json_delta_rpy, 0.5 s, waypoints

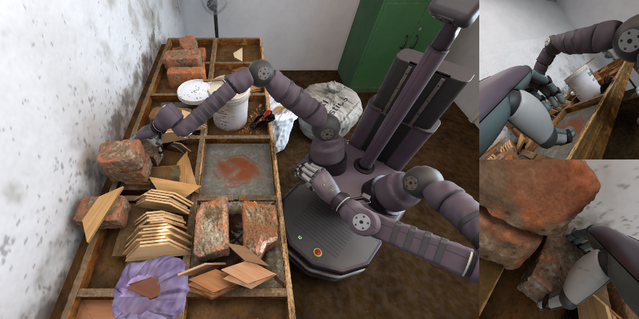R 623 -688 74, 6 -8 -100, 61 -78 10, 103, tips 16 -5 141, 21 113 138, 4 112 139, -12 111 135, -28 110 119. L 313 -111 150, -14 -73 -67, 13 66 -74, 43, tips 15 -13 140, 21 -71 140, 4 -71 141, -13 -72 136, -28 -74 121. Camera 845 85 892, -44 -45 -78, -71 71 0

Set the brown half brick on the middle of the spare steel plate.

{"right": {"position": {"x": -6.7, "y": 4.7, "z": 23.4}, "rotation": {"roll": -0.3, "pitch": -0.2, "yaw": 0.0}, "grip": 0.77, "thumb": {"thumb_x": 0.1, "thumb_y": 41.4, "thumb_z": -4.0}, "index": {"index_x": -0.3, "index_y": -25.0, "index_z": 3.5}, "middle": {"middle_x": 0.1, "middle_y": -15.5, "middle_z": 0.8}, "ring": {"ring_x": 0.7, "ring_y": -7.5, "ring_z": 1.2}, "little": {"little_x": 0.2, "little_y": 0.9, "little_z": 0.0}}, "left": {"position": {"x": 0.2, "y": -0.1, "z": -0.3}, "grip": 0.37, "thumb": {"thumb_x": -0.2, "thumb_y": 0.3, "thumb_z": 0.0}, "index": {"index_x": -0.3, "index_y": -0.6, "index_z": -0.5}, "middle": {"middle_x": 0.1, "middle_y": -0.5, "middle_z": 0.2}, "ring": {"ring_x": 0.0, "ring_y": 0.1, "ring_z": 0.0}, "little": {"little_x": 0.0, "little_y": -0.6, "little_z": 0.0}}}
